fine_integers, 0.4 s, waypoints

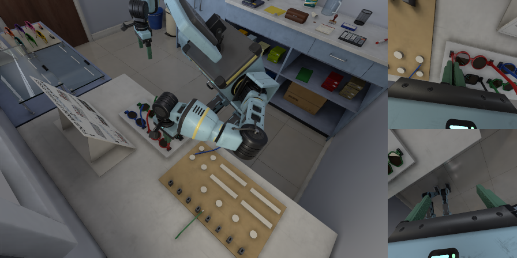R 400 -279 204, 0 0 -100, 0 -100 0, 110. L 523 231 104, 0 -1 -100, 29 -96 1, 4. Base. Camera 702 662 793, -35 -49 -80, -85 52 6
39997,-27854,20405,-31412,-1,-18,11000,52326,23073,10367,31004,4593,57,391,0,0,0

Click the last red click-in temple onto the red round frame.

40129,-27829,20387,-31416,1,-3,11000,52212,23127,10282,31066,4600,-151,2391,2,-2,0
